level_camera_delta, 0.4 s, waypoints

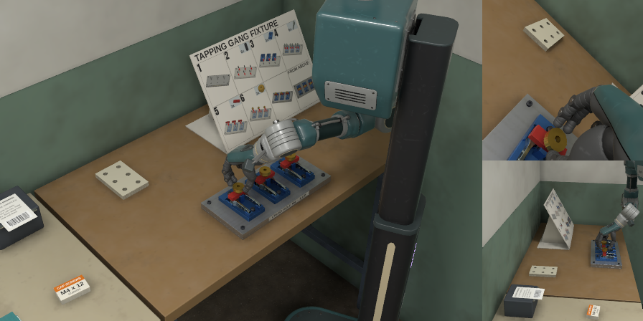R -8 1073 1249, -5 100 4, -78 -6 62, 28, tips 15 27 124, 23 70 125, 6 70 125, -10 40 65, -21 39 59. Base. Camera 1159, 0 62 78, 100 0 0

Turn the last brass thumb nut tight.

R499505499500501500495t500503500i501500500m500500501r500500501l500500501 B500500500
